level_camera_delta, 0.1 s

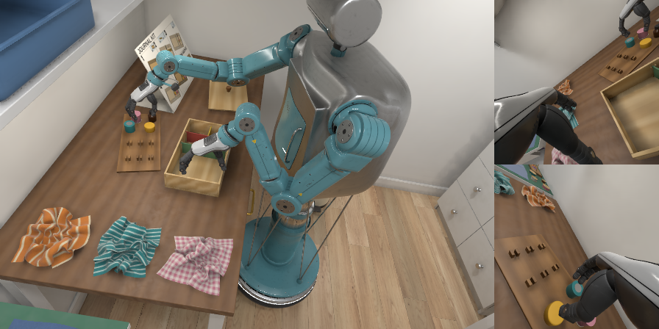R -292 753 981, 1 100 0, -89 1 -46, 53, tips 15 13 124, 21 81 125, 4 81 126. L -34 673 652, 1 100 0, 99 -1 15, 96, tips 15 12 123, 21 -106 124, 4 -106 125. Base. Camera 853, 10 70 71, 99 -14 0

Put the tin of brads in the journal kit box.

R472506502501513502501t500500500i500501500m500500500 L500500500
